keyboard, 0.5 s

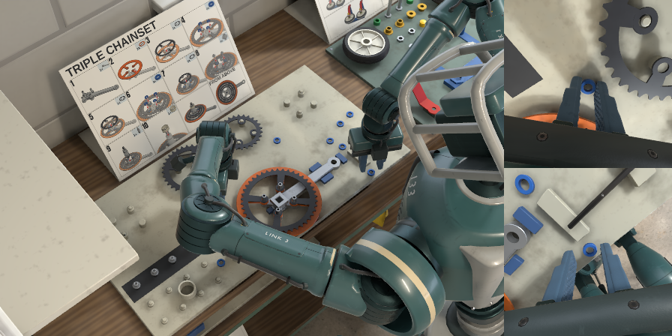R 223 1304 940, 0 100 1, 99 0 16, 30. L -125 1319 881, -1 100 -1, 10 1 100, 17. Base. Camera 1347, -3 81 58, 100 4 0

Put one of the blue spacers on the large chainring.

L> d78 r40 s17 x17
